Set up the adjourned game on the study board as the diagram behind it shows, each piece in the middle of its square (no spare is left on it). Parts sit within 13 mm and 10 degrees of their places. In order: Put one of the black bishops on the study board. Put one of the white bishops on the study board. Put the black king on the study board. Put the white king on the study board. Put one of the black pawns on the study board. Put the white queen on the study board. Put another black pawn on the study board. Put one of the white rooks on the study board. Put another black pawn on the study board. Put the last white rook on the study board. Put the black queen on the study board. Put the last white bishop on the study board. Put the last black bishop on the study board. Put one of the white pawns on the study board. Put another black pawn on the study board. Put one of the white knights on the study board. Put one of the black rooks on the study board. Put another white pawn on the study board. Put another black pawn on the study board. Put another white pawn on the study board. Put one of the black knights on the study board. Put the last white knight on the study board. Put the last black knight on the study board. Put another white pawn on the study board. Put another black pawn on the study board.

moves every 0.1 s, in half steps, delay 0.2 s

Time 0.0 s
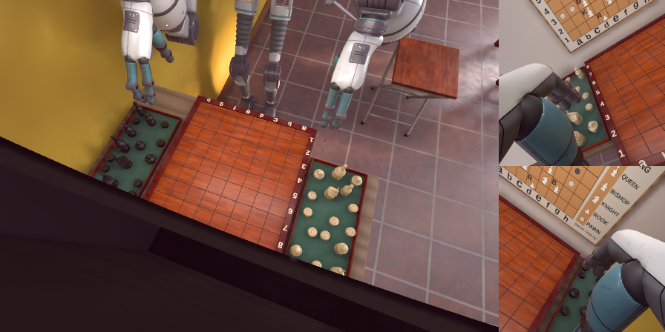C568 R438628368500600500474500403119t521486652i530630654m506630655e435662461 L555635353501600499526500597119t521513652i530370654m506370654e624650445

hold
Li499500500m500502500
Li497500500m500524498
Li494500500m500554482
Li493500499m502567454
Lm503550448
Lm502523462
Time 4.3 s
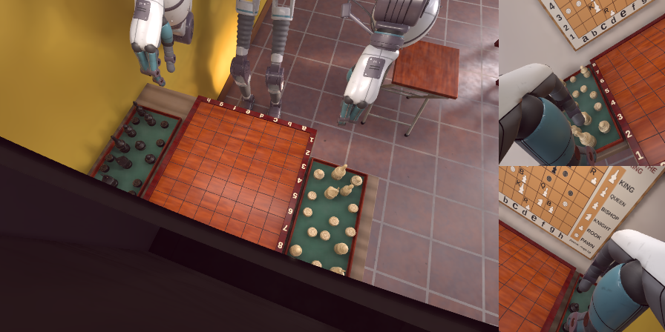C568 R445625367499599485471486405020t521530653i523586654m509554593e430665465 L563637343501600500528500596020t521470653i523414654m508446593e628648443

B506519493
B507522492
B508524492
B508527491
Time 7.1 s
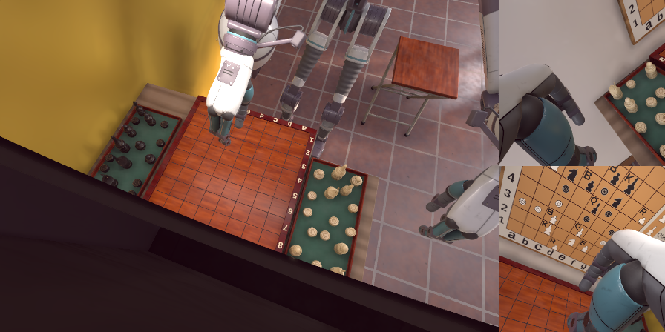C568 R490625322496599486450485415020t521530653i523586654m509554593e499665421 L600637272500600500550500587021t521470653i523413654m508446593e686648353

B510529490
B509527491
B508525492
B507523492
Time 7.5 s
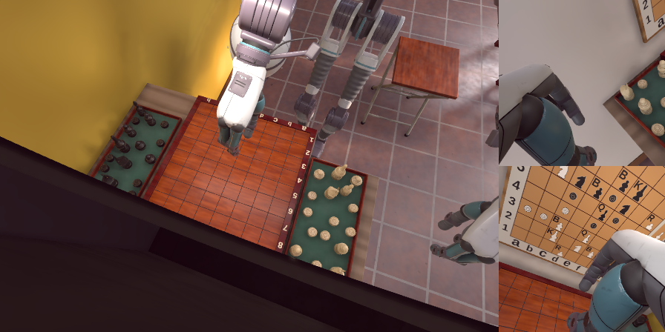C568 R495625315495599486448486416020t521530653i523586654m509554593e506665415 L604637261500600500552500585021t521470653i523413654m508446593e692648341

B506521493
B505518494
B504515495
B504512496
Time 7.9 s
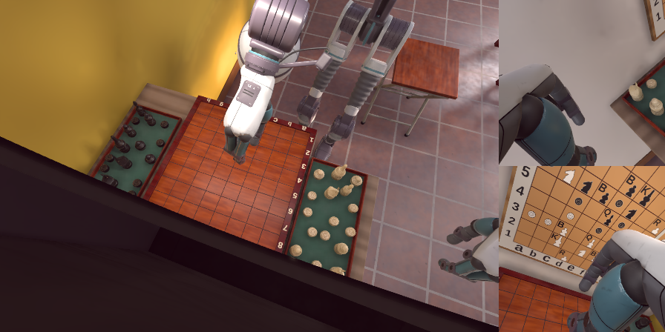C568 R498625312495599486446485417020t521530653i523586654m509554593e512665410 L606637256500600500554500584021t521470653i523413654m508446593e695648333

B503509497
B502507498
hold
hold
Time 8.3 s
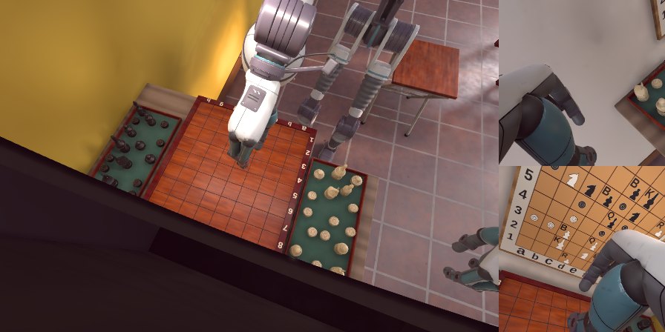C568 R500625309495599486445486418020t521530653i523586654m509554593e514665408 L606637253500600500554500584021t521470653i523413654m508446593e697648329

hold
hold
hold
hold
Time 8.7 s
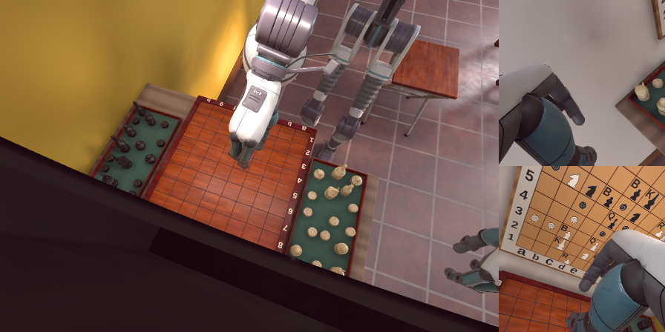C568 R500625310495599486445485418020t521530653i523586654m509554593e514665408 L607637253500600500555500584021t521470653i523413654m508446593e697648329

hold
hold
hold
R500502500 L500502500
R500504500 L500504500
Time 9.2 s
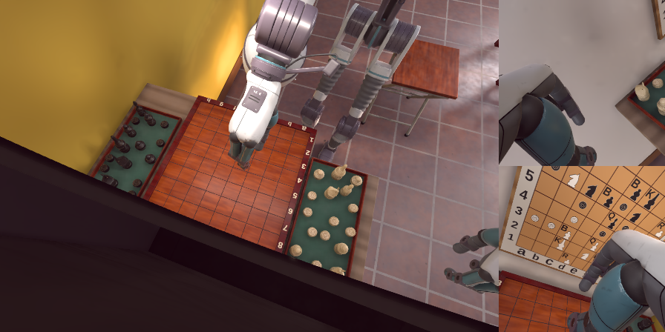C568 R500625309495599486445485418020t521530653i523586654m509554593e514665407 L607637253500600500555500584021t521470653i523413654m508446593e697648329

R500506500e505492517 L500506500e502492511
Re509482527 Le504480518
R500500500500500500500e512472536 L500500500500500500500e506472525
Re516472542 Le504472529
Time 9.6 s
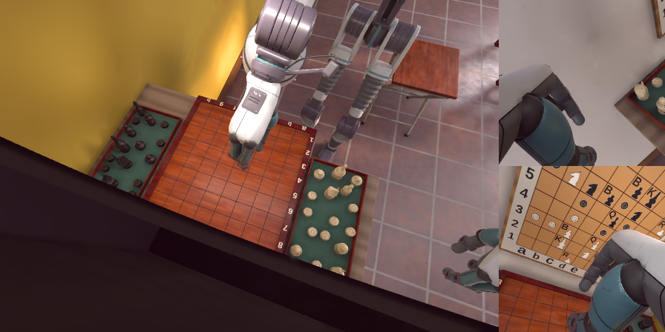C568 R500625309495599486445485418020t521530653i523586654m509554593e515663410 L607637252500600500554500584021t521470653i523413654m508446593e698646330

Re516468542 Le504470531
R500502500e516466542 L499502502e504468529
R500502500e514468537 L499502502e503470527
R500500500e511472529 L500500500e501476522
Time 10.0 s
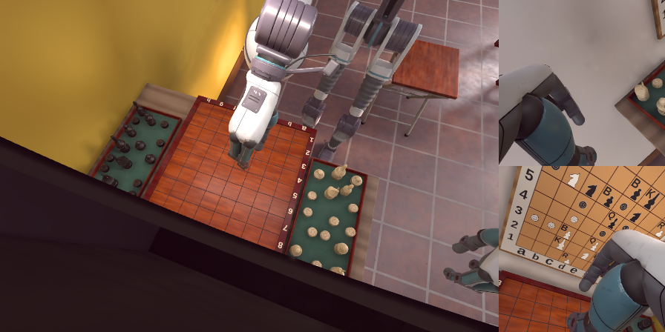C568 R500625309495599486445486418020t521530653i523586654m509554593e518657418 L607638253500600500555500584021t521470653i523413654m508446593e698640336

R500498500e507480522 L500498500e501482515
Re504490512 L500498500e501490509
R500500500
hold
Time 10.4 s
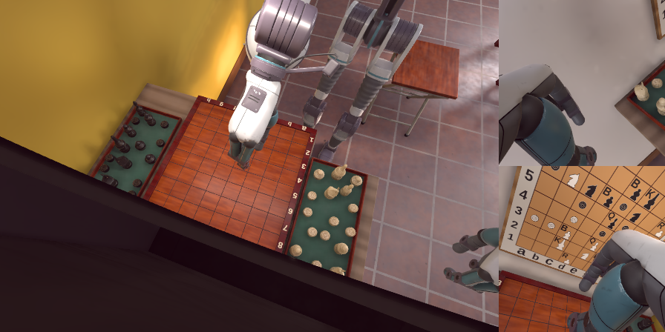C568 R500625309495599486445486417020t521530653i523586654m509554593e520652422 L607637253501600500555500584021t521470653i523413654m508446593e699636339

hold
hold
L500498500
hold
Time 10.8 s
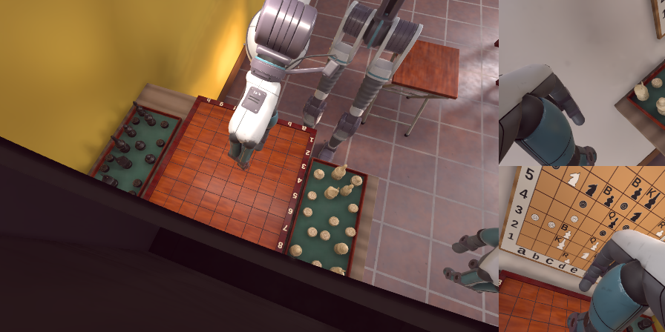C568 R500625309495599486445486417020t521530653i523586654m509554593e520652422 L607637253501600500555500584021t521470653i523413654m508446593e699636339

Le527476491
Le551450478
Le563434472
Le559432473
Le556430476
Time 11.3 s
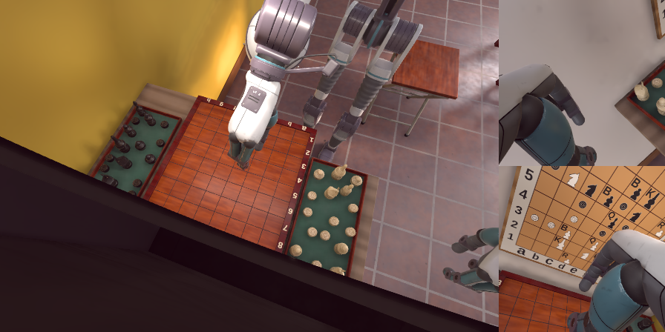C568 R500625309495599486445486418020t521530653i523586654m509554593e520652422 L607637253501600500554500584021t521470653i523413654m508446593e706628336

Le549428476
Le545430476
Le540430478
L500498500e535432479
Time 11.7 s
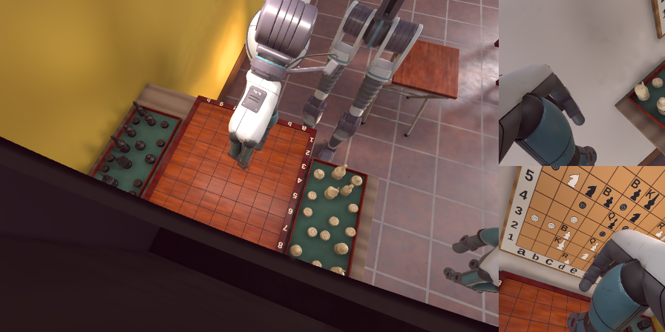C568 R500625309495599486445486418020t521530653i523586654m509554593e520652422 L607637253501600500554500584021t521470653i523413654m508446593e716614331

Le531432479
L499502502e526436482
Le523438483
Le521438484
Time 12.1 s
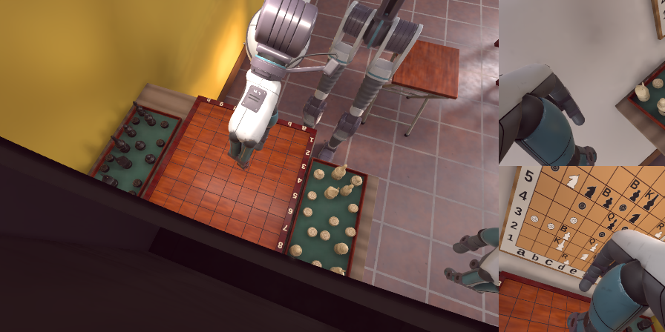C568 R500625310495599487445486417020t521530653i523586654m509554593e520652422 L607638253501600500554499584021t521470653i523413654m508446593e722601326

Le516444487
Le513446488
Le511448487
Le508462490
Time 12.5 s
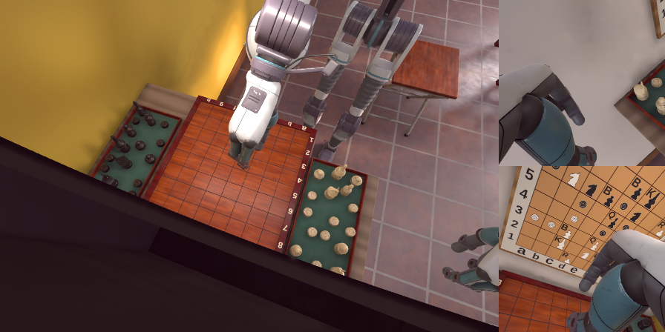C568 R500625309495599486445486418020t521530653i523586654m509554593e520652422 L606637253501600500554500584021t521470653i523413654m508446593e725589323

hold
hold
hold
hold
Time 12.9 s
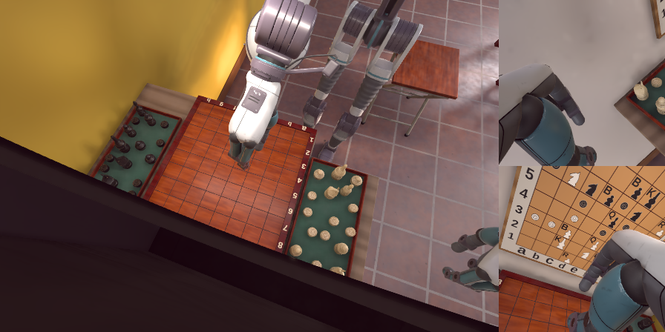C568 R500624309495599486445486418020t521530653i523586654m509554593e519652422 L607637253501600500554500584021t521470653i523413654m508446593e726584322

hold
hold
Re475492510
Re446482521
Re425472526
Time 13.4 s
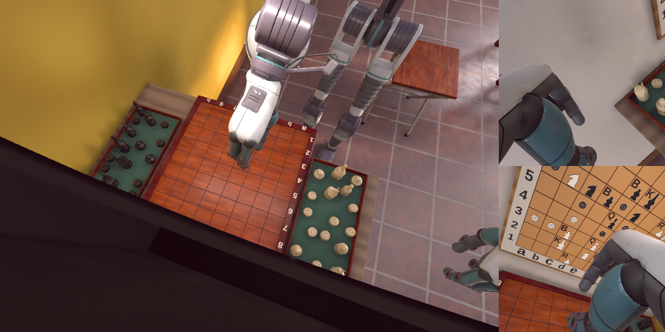C568 R500625309495599486445486417020t521530653i523586654m509554593e518652423 L607637253500600500554500584021t521470653i523413654m508446593e726584322

Re424468528
Re425466526
Re425462524
Re428458523
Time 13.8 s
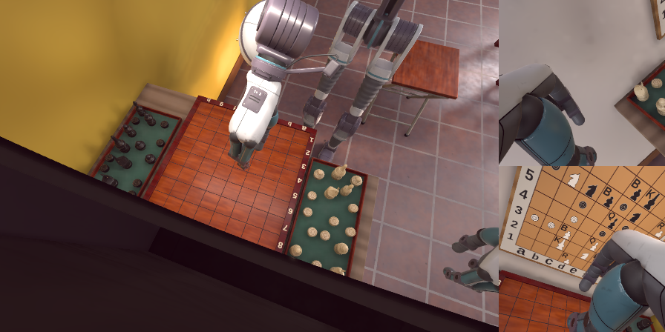C568 R500625309494599486445485418020t521530653i523586654m509554593e503645428 L606637253500600500554500584021t521470653i523413654m508446593e726584322

Re430454521
R500498500e436454519
Re458470515
hold
